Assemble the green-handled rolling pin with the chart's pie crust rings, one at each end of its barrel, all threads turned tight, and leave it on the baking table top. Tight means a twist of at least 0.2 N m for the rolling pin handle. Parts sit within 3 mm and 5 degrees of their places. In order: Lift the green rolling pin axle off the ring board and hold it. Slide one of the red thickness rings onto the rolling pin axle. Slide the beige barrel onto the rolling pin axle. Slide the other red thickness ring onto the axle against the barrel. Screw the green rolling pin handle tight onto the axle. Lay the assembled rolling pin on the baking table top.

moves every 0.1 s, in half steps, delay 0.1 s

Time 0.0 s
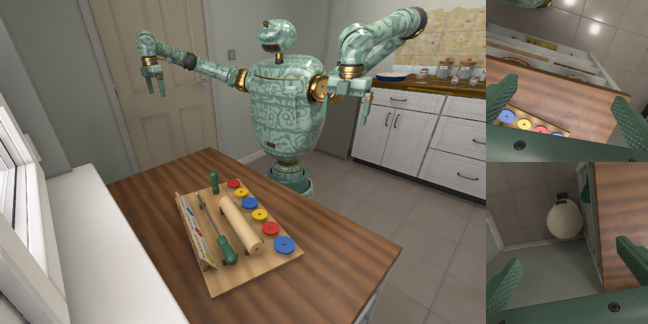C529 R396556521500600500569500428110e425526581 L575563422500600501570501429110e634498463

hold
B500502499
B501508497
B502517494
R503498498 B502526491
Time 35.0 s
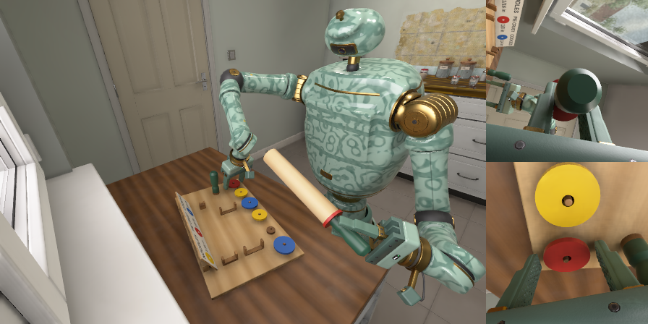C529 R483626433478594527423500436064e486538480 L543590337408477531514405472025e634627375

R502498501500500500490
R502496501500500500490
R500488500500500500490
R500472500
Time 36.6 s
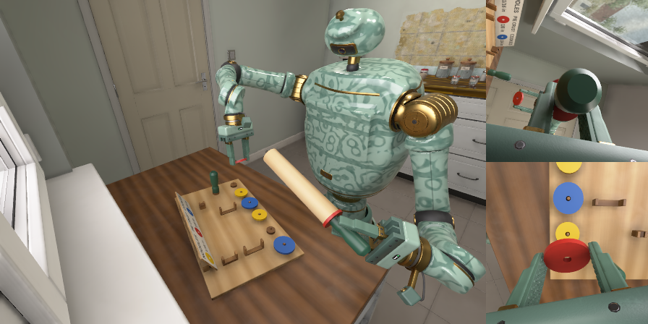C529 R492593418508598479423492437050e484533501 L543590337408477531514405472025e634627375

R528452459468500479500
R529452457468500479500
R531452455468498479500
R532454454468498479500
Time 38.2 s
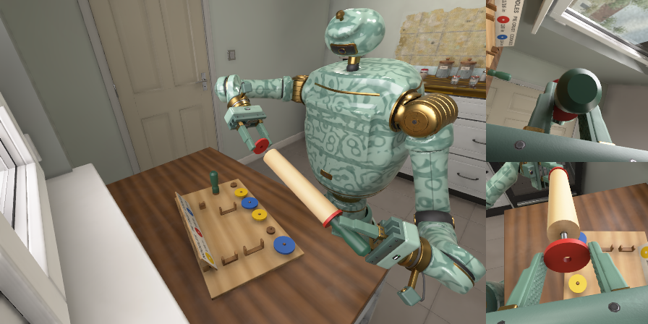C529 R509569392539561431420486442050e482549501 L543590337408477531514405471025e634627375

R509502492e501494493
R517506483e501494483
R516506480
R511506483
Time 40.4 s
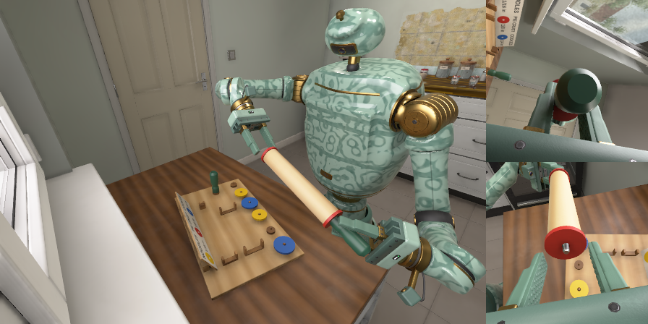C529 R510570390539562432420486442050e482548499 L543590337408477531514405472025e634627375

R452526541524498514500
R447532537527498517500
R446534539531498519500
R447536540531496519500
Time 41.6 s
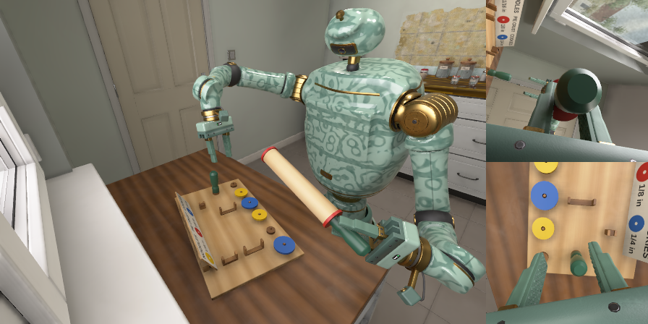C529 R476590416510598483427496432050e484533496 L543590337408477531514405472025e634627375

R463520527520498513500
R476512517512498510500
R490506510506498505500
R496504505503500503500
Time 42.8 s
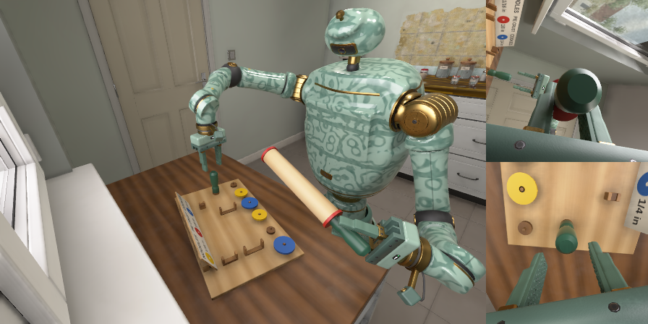C529 R467602422500600500428500431050e485534492 L543590337408477531514405472025e634627375

R500558500
R502546501
R502532501
R502516501
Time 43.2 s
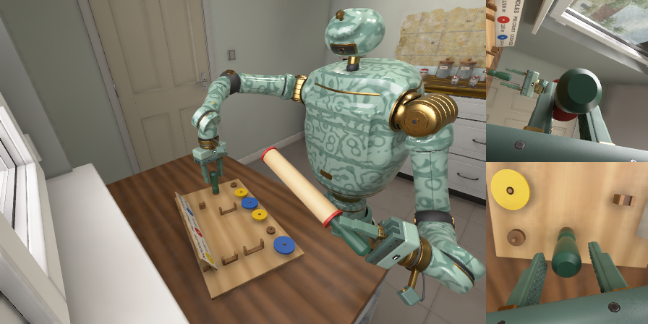C529 R467613422500600500428500431050e484540491 L543590337408477531514405472025e634627375

hold
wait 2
R502498501500500500460
R502498501500500500460
R502498501500500500460
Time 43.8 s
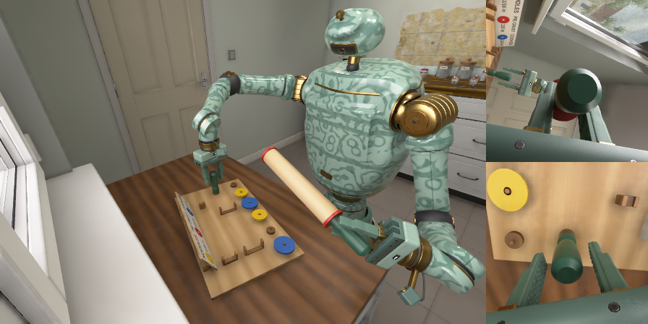C529 R467614422500600500428500431041e483542491 L543590337408477531514405472025e634627375

hold
R500492500
R500480500
R502460501498500499500
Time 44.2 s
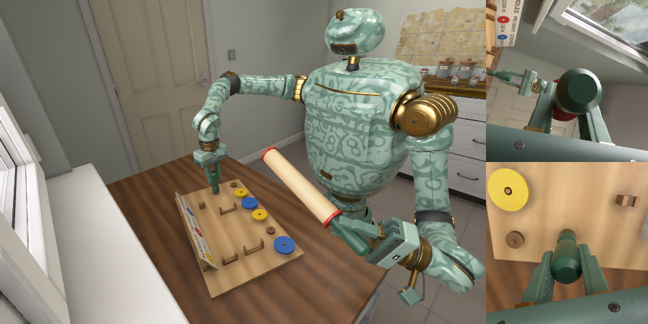C529 R467614422500600500428500431028e483541491 L543590337408477531514405472025e634627375

R504438501495500496500
R511432499489498494500
R518442497480498489500
R522454498474500484500
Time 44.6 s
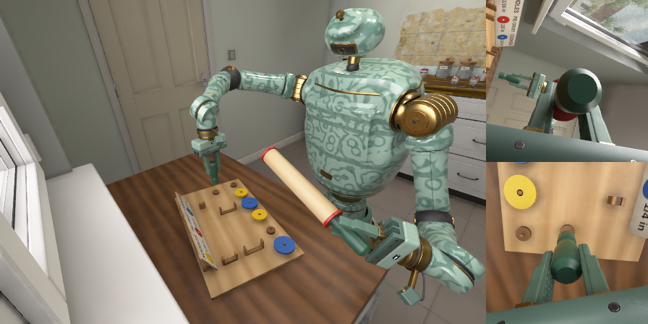C529 R468603422502600496428499430028e484536494 L543590337408477531514405472025e634627375

R525458497469498481500
R528458494468498479500e498508550
R529456493468498479500e500512548
R532456489469498481500
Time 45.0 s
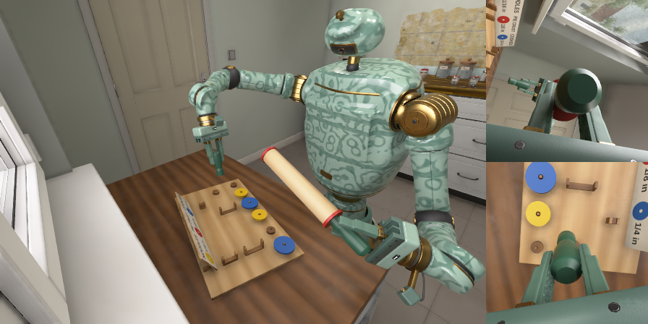C529 R473594421515596475429493430028e483537505 L543590337408477531514405472025e634627375

R533458488469498481500
R533460485468498479500
R534460484467498481500
R538460482467498481500
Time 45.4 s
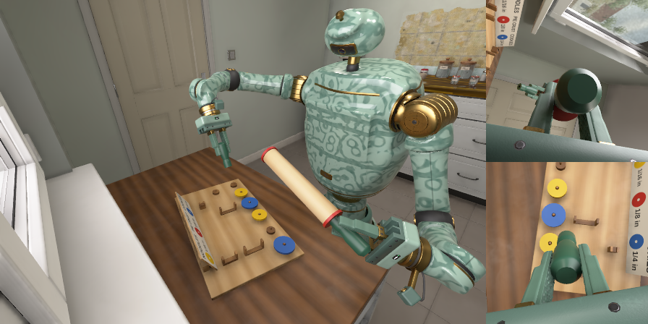C529 R480585418528585455428487432028e483542513 L543590337408477531514405472025e634627375

R540460479468498479500
R540460476468498479500
R541462471468498479500
R545462470467500481500
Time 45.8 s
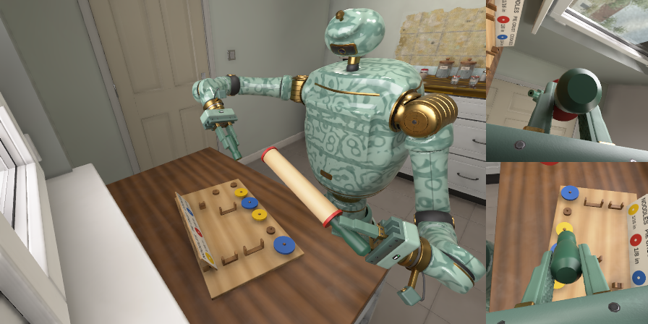C529 R488577413540567437427482434028e483549518 L543590337408477531514405472025e634627375

R548464466467500481500
R546466465469498481500
R544470464473498483500
R535476472477498487500
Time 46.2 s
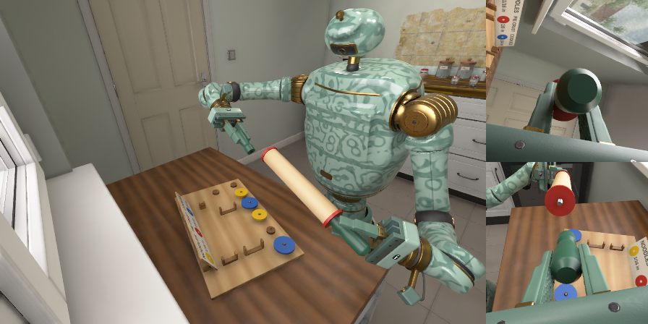C529 R497569406548544424424478439028e483557518 L543590337408477531514405472025e634627375

R524484483485500490500
R513492493491500495500
R508496496
hold
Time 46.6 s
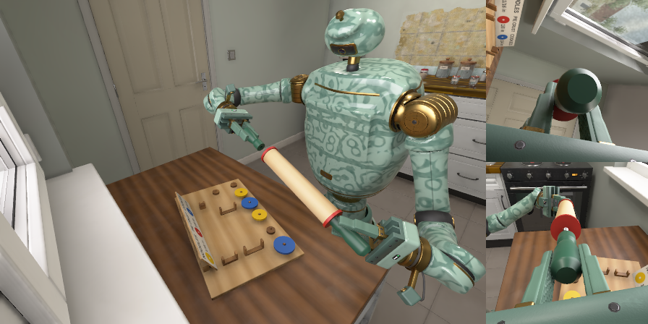C529 R503566401551531420423476441028e484562516 L543590337408477531514405472025e634627375

hold
hold
R505500494498500499500
R510502488498498499500
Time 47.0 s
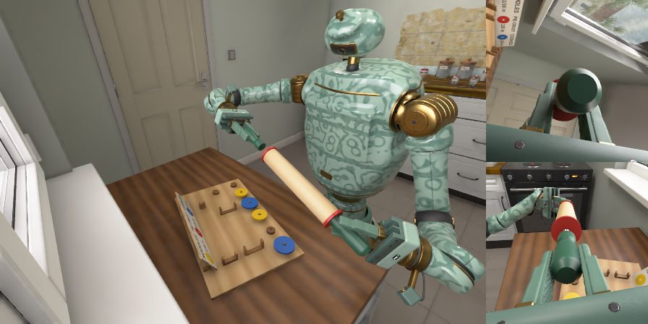C529 R503566401551531420423475441028e484562516 L543590337408477531514405472025e634627375

R513504484
R511506486
R511506486
R510504488
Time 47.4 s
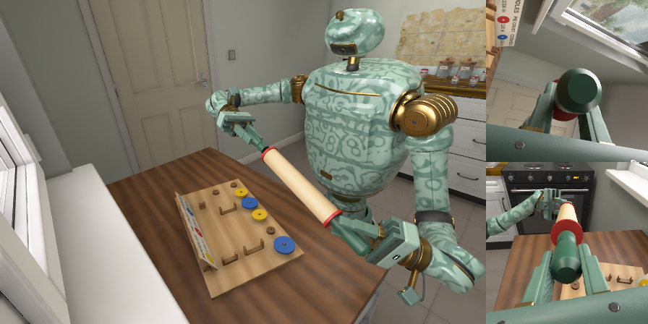C529 R506567398552530420423476440028e483563513 L543590337408477531514405472025e634627375

R509502489
R508502491e499494494
hold
hold
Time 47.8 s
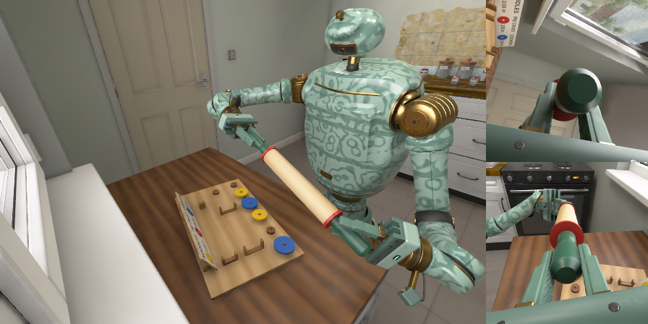C529 R507568395552530420423476441028e483563511 L544590337408477531514405472025e634627375

R503500500
hold
R503500500502502494500
R504500501523512465500
R504498501544524433500
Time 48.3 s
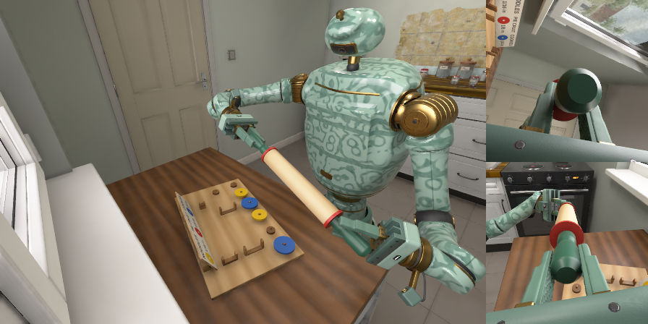C529 R507568395552530420421481441028e483563511 L544590337408478531514405472025e634627375

R506498499555530416500
R506498499557532413500
R504498501557530413500e497468500
R504498501556530411500
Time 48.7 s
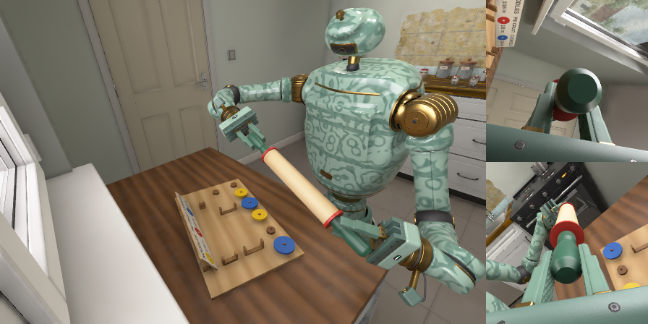C529 R507568395552530420420549467028e483558511 L544590337408477531514405472025e634627375

R504498501557530410500
R506496499556530411500
R506496499556530411500
R506496499556530411500
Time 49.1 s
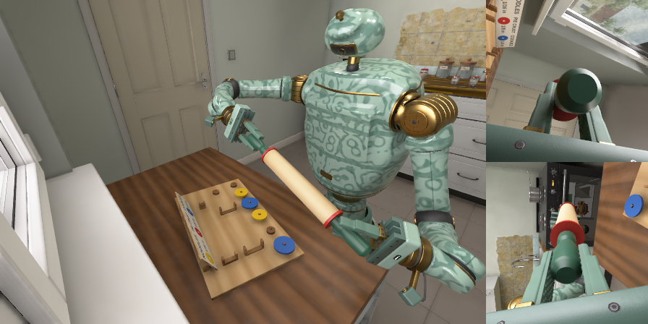C529 R507568395552530420465593513028e482551512 L544590337408478531514405472025e634627375

R504498501556530411500e502464494
R506498499556530411500
R504496498556530411500
R504496498556530411500
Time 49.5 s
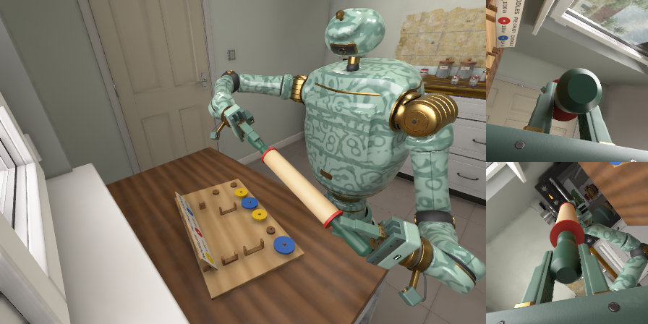C529 R507568395552531420531580551028e483543511 L544590337408478531513405472025e634627375

R503496500556532411500
R503498500556532411500
R504498498556532411500
R504498498556532411500
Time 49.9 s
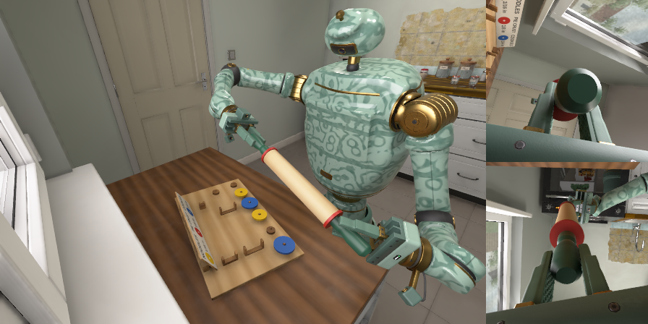C529 R507568395552531420579519559028e484536510 L544590337408478531513405472025e634627375

R504498498556532411500
R501498498556532411500
R501498498555532413500
R503500500555532413500
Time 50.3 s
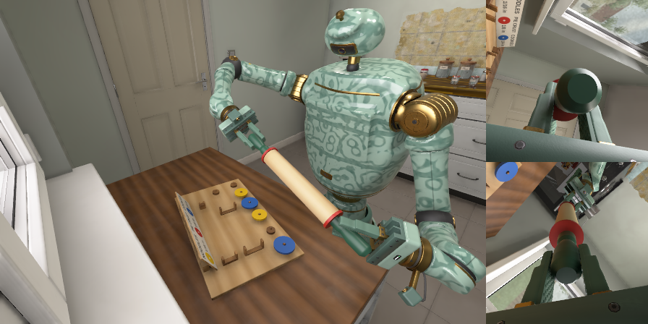C529 R507567395552531421578446531028e486529508 L544590337408478531513405472025e634627374

R504500498556532411500
R504500498556532411500
R504498498557532413500
R503500500552530419500
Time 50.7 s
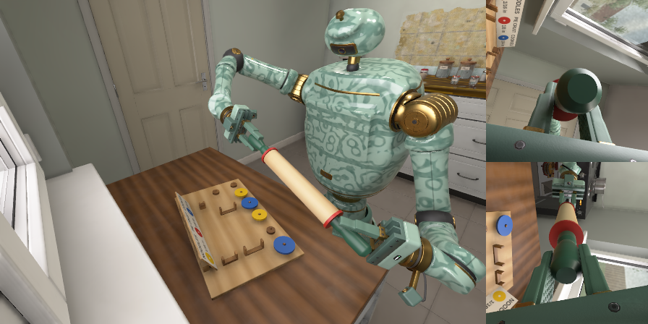C529 R507568395553530420531406485028e488522504 L544590337408478531513405472025e634627374

R503500500533520449500
R503498500513508480500
hold
hold
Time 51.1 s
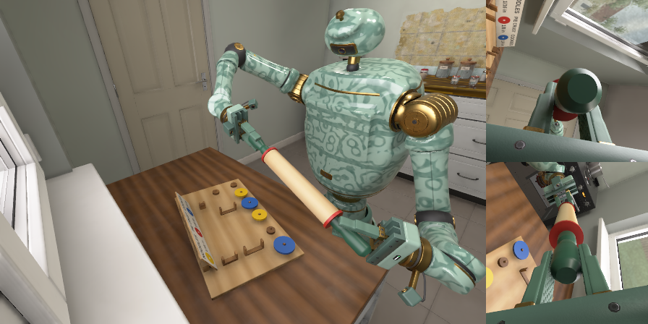C529 R507568395553530420498407464028e491517501 L544590337408478531513405472025e634627374

R503500500500500500515
hold
hold
hold
R502498501495498506500
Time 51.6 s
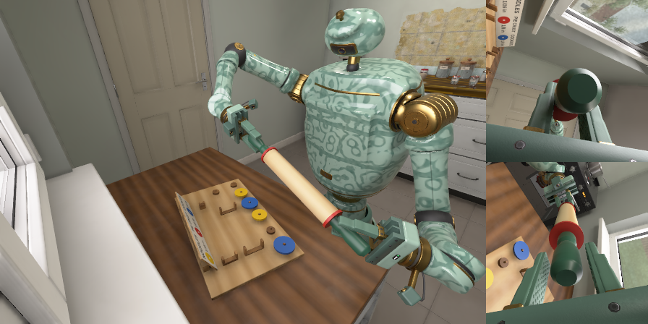C529 R507568395553530420498407464043e491516501 L543590337408478531513405472025e634627375

R502498501476488537500
R502498501455474569500 L502496501503500503500
R502498501442468584500
R502496501441468586500
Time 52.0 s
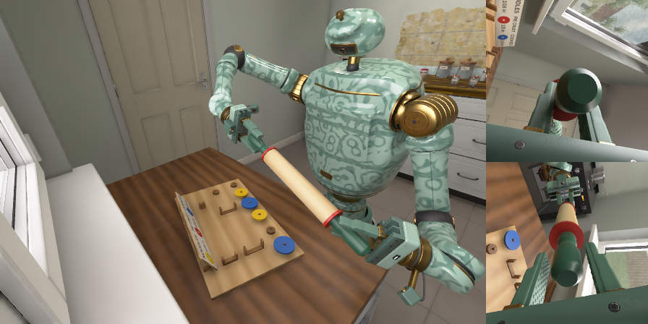C529 R507568395552530420525405481043e489520503 L543590337408478531514405472025e634627375

R502496501443468587500
R502496501443468587500 L500496500503500503500
R502498501443468587500
R502498501443468587500
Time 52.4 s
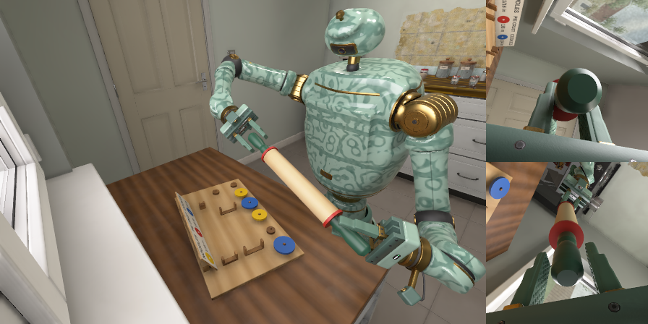C529 R507567395553530420576442529043e486528507 L543590337408477531514405471025e634627375

R503498503443468587500e493530512
R503498503443468587500
R502498501443468587500
R502500501443468587500
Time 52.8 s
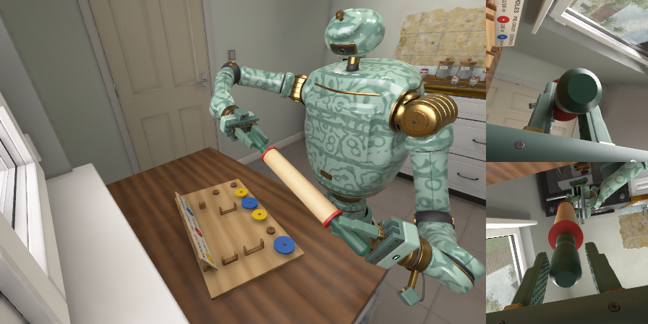C529 R507567395552530420580515558043e484535510 L543590337408477531514405471025e634627375

R502500504441468586500
R502500504441468586500
R502500501443468587500
R502500501443468587500
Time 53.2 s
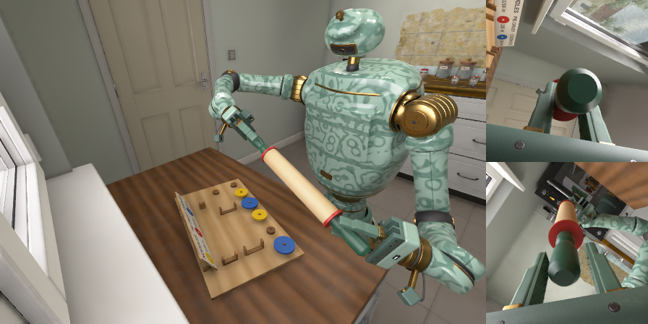C529 R508568396553529420534579551043e483544511 L543590337408477531514405471025e634627374

R502500501443468587500e499528502 L502498501
R502500501441468589500
R502498501443468587500
R500500503443468587500
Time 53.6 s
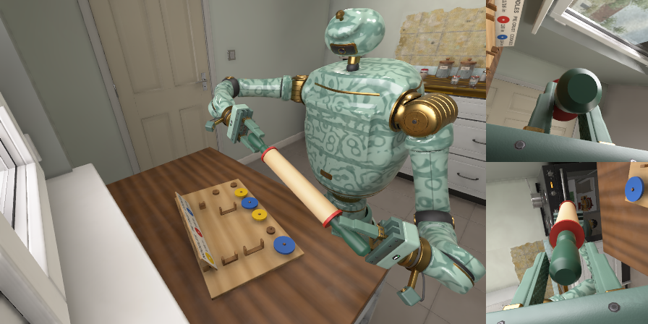C529 R508568395552530420466593513043e482550512 L543590337408477531514405471025e634627375

R499500502441468586500
R500500500440468588500
R500500500441468589500e501524496
R500498500443468587500
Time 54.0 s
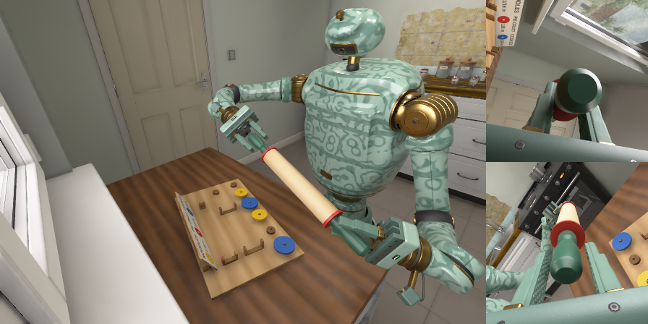C529 R507568396552529420420549466043e483558511 L543590337408477531514405471025e634627375

R500498500443468587500
R502500501443468587500
R502498501443468587500
R501496498441468589500
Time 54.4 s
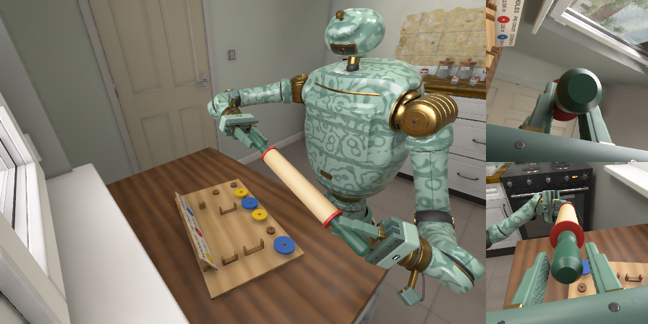C529 R507568395552530420424475441043e483563511 L543590337408477531514405471025e634627375

R500498500441468589500e502516494
R500498500443468587500
R502498501443468587500
R502498501443468587500
